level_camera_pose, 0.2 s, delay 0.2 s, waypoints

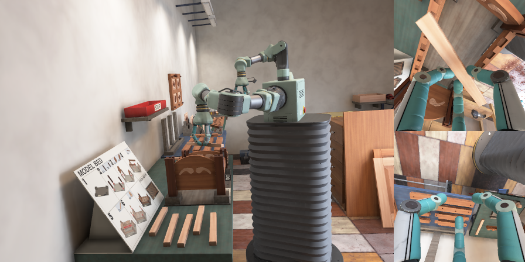R 303 165 2078, 0 100 0, -45 0 -89, 52, tips 0 -34 147, 29 17 147, -30 17 147. L 9 306 1401, -4 99 -9, 59 10 80, 22, tips 0 23 147, 13 -11 144, -13 -10 144. Base. Camera 506, -1 17 98, 100 8 0
R576541770500600500455500411052t500500500i500500500m500500500 L502577600496599491559510580022t500500500i500500500m500500500 B500500500

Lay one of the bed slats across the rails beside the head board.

L495584570496599487532514594006t500490496i497506497m504505497
